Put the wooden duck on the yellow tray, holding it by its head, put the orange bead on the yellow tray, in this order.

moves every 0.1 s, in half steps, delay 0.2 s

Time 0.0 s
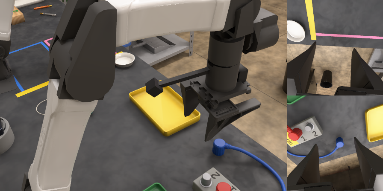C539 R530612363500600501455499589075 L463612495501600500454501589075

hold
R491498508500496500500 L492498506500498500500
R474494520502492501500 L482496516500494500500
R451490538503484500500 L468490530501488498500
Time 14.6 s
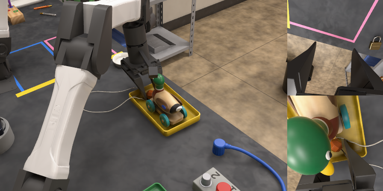C539 R508637422511599490412505453035 L446607511503600502433500574075

R488426527524502496500
R480430543529502496500
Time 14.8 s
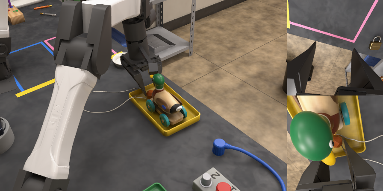C539 R508632423511599493412506453035 L446607511503600502433500574075

R473440553532500493500
R472450557532500493500
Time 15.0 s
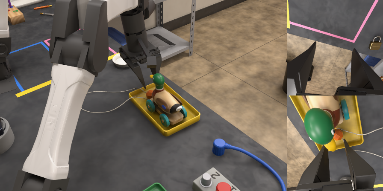C539 R507627424512599499412510454035 L446607511503600502433500574075

R475460549526500493500
R481470539518502497500
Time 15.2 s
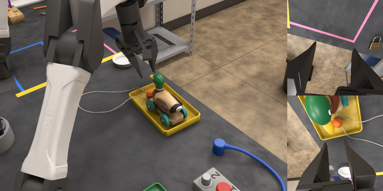C539 R505621429514599508412517455035 L446607511503600502433500574075

R488480524511502499500
hold
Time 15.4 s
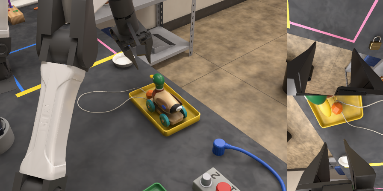C539 R503618434517597517413523457035 L446607511503600502433500574075

hold
hold
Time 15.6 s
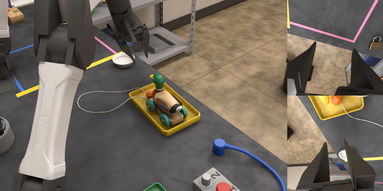C539 R501615437517596521412525459035 L446607511503600502433500574075

hold
hold
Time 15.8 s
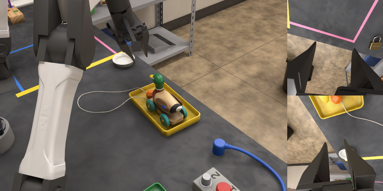C539 R501615437517596521412525459035 L446607511503600502433500574075

hold
hold
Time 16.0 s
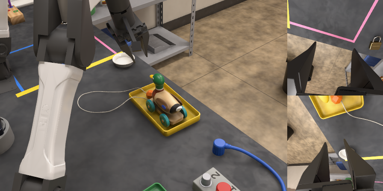C539 R501615437517596521413525459035 L446607511503600502433500574075

hold
hold
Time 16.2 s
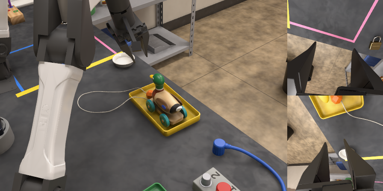C539 R501615437517596521413525459035 L446607511503600502433500574075

hold
hold
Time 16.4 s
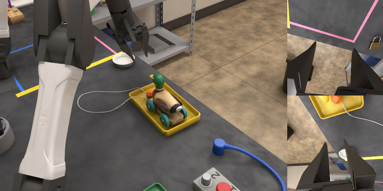C539 R501615437517596521413525459035 L446607511503600502433500574075

done
